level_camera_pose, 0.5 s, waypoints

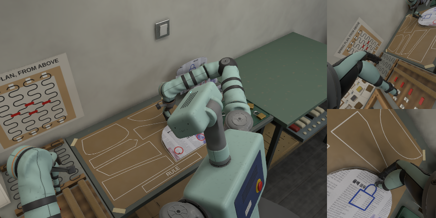R 11 976 1015, 35 81 -48, -38 59 72, 3, tips 12 31 105, 19 47 107, 4 46 106. L -327 659 479, 0 100 0, 30 0 -95, 81, tips 13 10 103, 18 -89 104, 3 -90 105. Base. Camera 1800, -2 65 76, 100 3 0
R503744504535581452462559572003t500500500i500500500m500500500 L418665370500600500530500405081t500500500i500500500m500500500 B500500500

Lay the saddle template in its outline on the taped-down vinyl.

R503745504534582453462557572000t501501500i499499499m500500499
